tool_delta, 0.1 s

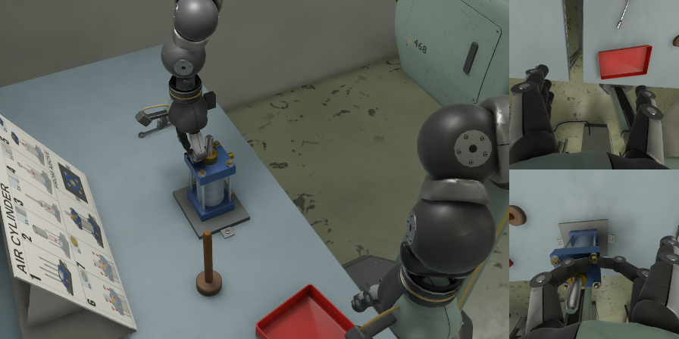R -101 841 854, 0 100 0, -47 0 88, 8, tips 0 -14 129, 23 96 135, 0 12 131, -23 95 135. L 193 656 336, 0 100 0, -47 0 88, 126, tips 0 76 145, 23 -74 147, 0 -74 147, -23 -74 147. Base. Camera 996, 3 72 69, 100 -4 0

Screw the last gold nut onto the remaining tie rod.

R500500501500500492501t500500500i500505495m500500500r500505496 L500500500 B500500500
